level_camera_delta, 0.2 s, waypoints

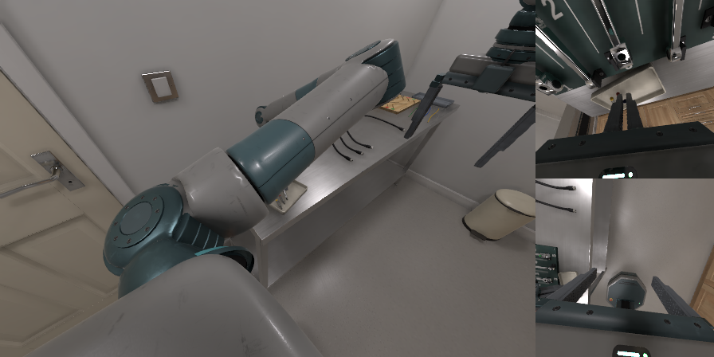R 395 224 345, 0 100 0, 59 0 -81, 128. L 54 480 458, 22 82 -53, 92 0 38, 8. Camera 517, 0 69 73, 100 0 0

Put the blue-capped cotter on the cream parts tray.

R500500500500500500500 L500504500500500500516
